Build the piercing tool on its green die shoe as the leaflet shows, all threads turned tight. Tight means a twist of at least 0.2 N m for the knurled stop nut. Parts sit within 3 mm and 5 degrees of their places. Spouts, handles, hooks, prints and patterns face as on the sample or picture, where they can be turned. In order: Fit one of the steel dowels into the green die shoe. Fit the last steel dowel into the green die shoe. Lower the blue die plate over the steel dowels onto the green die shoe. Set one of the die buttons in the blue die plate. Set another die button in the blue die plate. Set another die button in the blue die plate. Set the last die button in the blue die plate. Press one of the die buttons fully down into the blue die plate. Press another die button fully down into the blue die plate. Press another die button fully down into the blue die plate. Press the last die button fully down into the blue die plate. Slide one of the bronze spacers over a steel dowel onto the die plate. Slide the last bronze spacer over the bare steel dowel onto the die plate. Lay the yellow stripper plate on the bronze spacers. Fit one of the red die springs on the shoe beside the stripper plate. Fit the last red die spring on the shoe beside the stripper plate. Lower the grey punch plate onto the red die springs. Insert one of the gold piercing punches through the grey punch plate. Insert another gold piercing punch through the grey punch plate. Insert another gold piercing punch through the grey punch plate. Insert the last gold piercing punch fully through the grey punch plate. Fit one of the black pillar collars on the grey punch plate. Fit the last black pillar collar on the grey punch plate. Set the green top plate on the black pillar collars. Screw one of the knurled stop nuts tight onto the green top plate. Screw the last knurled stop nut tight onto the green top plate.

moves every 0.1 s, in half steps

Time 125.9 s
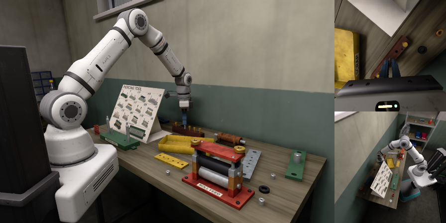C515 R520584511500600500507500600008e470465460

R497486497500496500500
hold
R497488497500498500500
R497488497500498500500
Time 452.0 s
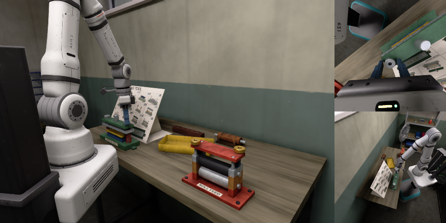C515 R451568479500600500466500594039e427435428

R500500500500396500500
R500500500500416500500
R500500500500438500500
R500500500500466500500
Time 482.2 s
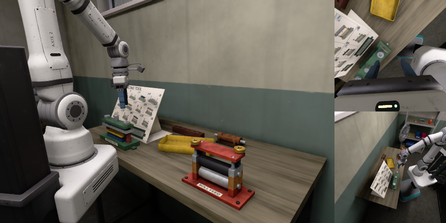C515 R452546468500600500503500400060e415433402

done
